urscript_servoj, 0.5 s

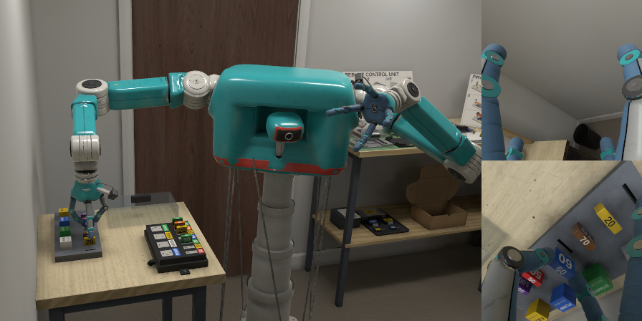R joints 47 80 -57 94 86 -84 87, 411 -489 65, -11 -6 -99, 46 -89 0, 23, tips 0 -18 123, 87 0 116, 0 18 122, -87 0 116. L joints 40 58 -7 139 -131 60 -55, 461 188 419, 82 -57 -11, -57 -82 -5, 126, tips 0 73 123, 73 0 123, 0 -73 123, -73 0 123. Torso joints 491. Base. Camera 1643 71 705, -94 -11 -33, -14 99 5
servoj([0.8137, 1.3974, -0.9925, 1.6449, 1.5043, -1.4641, 1.5228]) # right
rq_move(208) # right
set_thumb([0.000, -0.018, 0.123]) # right
set_index([0.087, 0.000, 0.116]) # right
set_middle([0.000, 0.018, 0.122]) # right
set_ring([-0.087, 0.000, 0.116]) # right
servoj([0.6920, 1.0054, -0.1200, 2.4327, -2.2904, 1.0393, -0.9549]) # left
rq_move(0) # left
set_thumb([0.000, 0.073, 0.123]) # left
set_index([0.073, 0.000, 0.123]) # left
set_middle([0.000, -0.073, 0.123]) # left
set_ring([-0.073, 0.000, 0.123]) # left
set_torso([0.491])
set_base([0.000, 0.000, 0.0000])

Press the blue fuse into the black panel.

servoj([0.9596, 1.3145, -1.0107, 1.8457, 1.5261, -1.5872, 1.8256]) # right
rq_move(238) # right
set_thumb([0.000, -0.001, 0.114]) # right
set_index([0.084, 0.000, 0.118]) # right
set_middle([0.000, -0.006, 0.109]) # right
set_ring([-0.084, 0.000, 0.117]) # right
servoj([0.6929, 1.0060, -0.1193, 2.4322, -2.2889, 1.0396, -0.9549]) # left
set_base([0.000, 0.000, 0.0001])
